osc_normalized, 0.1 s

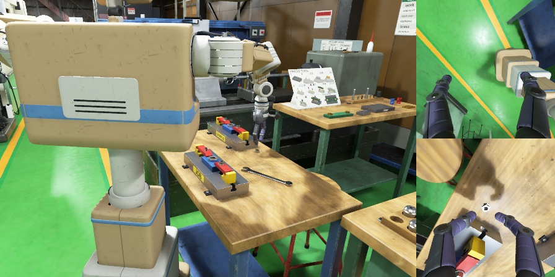R 485 -427 59, 0 0 -100, -90 44 0, 35, tips 0 -26 146, 0 25 147. L 325 399 221, 0 0 -100, 0 -100 0, 126, tips 0 75 146, 0 -74 147. Base. Camera -751 -318 520, 93 9 -35, 10 -99 1

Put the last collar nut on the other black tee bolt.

[-0.002, 0.000, 0.002, 0.003, 0.003, 0.004, 0.46, 0.000, 0.000, 0.000, 0.000, 0.000, 0.000, 0.000, 0.000, 0.000, 0.000, 0.000, 0.000, -1.00, 0.000, 0.000, 0.000, 0.000, 0.000, 0.000, 0.000, 0.000, 0.000]
